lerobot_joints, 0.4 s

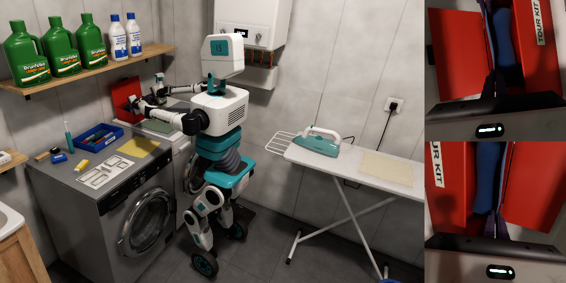R joints 84 15 -100 38 47 -20 143, 865 -184 96, 90 9 -42, 42 5 91, 5. L joints 84 -3 -106 31 45 -20 160, 841 0 98, 88 -24 -40, -42 -5 -91, 5. Torso joints 327. Base. Camera -746 1199 939, 49 -71 -51, -81 -58 3
{"right_j1.pos": 83.8, "right_j2.pos": 15.1, "right_j3.pos": -99.9, "right_j4.pos": 37.7, "right_j5.pos": 47.0, "right_j6.pos": -20.4, "right_j7.pos": 143.4, "right_grip.pos": 4, "left_j1.pos": 84.3, "left_j2.pos": -2.7, "left_j3.pos": -106.1, "left_j4.pos": 30.8, "left_j5.pos": 45.4, "left_j6.pos": -19.7, "left_j7.pos": 160.1, "left_grip.pos": 4, "t1.pos": 326.9, "forward.pos": 0.0, "left.pos": 0.0, "turn_left.pos": 0.0}

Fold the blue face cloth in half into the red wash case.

{"right_j1.pos": 86.1, "right_j2.pos": 14.3, "right_j3.pos": -95.4, "right_j4.pos": 35.9, "right_j5.pos": 72.1, "right_j6.pos": -35.9, "right_j7.pos": 117.2, "right_grip.pos": 0, "left_j1.pos": 85.3, "left_j2.pos": -2.6, "left_j3.pos": -96.6, "left_j4.pos": 29.8, "left_j5.pos": 72.4, "left_j6.pos": -32.0, "left_j7.pos": 131.6, "left_grip.pos": 0, "t1.pos": 327.7, "forward.pos": 0.0, "left.pos": -0.1, "turn_left.pos": 0.0}
